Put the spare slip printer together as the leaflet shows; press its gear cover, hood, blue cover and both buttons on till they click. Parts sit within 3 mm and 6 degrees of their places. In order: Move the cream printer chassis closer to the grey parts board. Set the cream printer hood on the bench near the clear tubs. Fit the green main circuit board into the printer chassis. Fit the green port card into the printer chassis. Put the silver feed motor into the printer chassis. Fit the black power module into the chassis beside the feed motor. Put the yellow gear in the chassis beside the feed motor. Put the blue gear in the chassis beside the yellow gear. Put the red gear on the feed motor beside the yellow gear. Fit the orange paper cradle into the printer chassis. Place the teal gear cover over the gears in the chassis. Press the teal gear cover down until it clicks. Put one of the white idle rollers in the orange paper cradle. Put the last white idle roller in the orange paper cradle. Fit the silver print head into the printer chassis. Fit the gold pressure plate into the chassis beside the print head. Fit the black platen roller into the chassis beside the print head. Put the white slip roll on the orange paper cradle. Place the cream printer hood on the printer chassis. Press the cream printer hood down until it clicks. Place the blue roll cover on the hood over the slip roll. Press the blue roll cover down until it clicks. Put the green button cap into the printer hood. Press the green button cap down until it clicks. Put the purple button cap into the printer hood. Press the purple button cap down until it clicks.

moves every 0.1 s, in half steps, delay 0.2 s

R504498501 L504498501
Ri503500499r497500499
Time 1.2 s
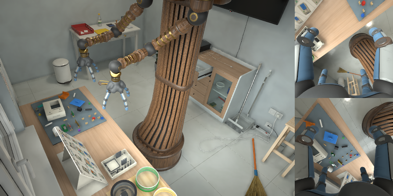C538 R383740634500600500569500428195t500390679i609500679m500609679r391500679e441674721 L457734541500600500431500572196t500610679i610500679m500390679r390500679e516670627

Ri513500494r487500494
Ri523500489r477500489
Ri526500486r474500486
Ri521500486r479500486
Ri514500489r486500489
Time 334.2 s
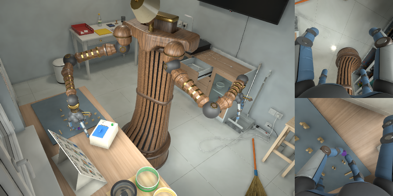C538 R379805540500600500429500430015t500483679i640500663m500518679r361500663e352708638 L686765568500600500522500402196t500610679i610500679m500390679r390500679e613709497

R508432503e492458499
R514424504
R521434505
R532450505
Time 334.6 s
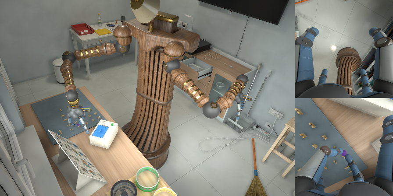C538 R380791541500600500429500430015t500483679i640500663m500518679r361500663e350699639 L686765568500600500522500402196t500610679i610500679m500390679r390500679e613709497

R544472506
R555490508e505496477
R571498510e509500469
R583498510502500498500e509506467
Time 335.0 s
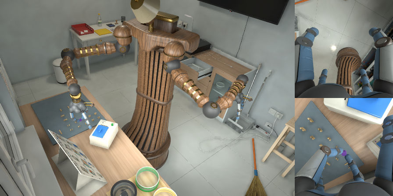C538 R387782541500600500429500430015t500483679i640500663m500518679r361500663e350696638 L686765568500600500522500402196t500610679i610500679m500390679r390500679e613709497

R587500513e511510463
R587500513500498498500e514510460
R585498510
R579500512
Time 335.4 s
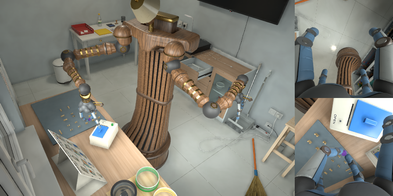C538 R405782543500600501429501430015t500483679i640500663m500518679r361500663e352697631 L686765568500600500522500402196t500610679i610500679m500390679r390500679e613709497

R567502510502500498500
R551504510
R533516507
R518526505e508512487
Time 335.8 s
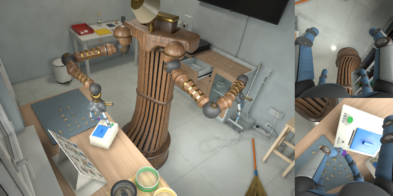C538 R422782545501600501429501429015t500483679i640500663m500518679r361500663e355700623 L686765568500600500522500402196t500610679i610500679m500390679r390500679e613709497

R506526503
R500520502
R500512502
hold
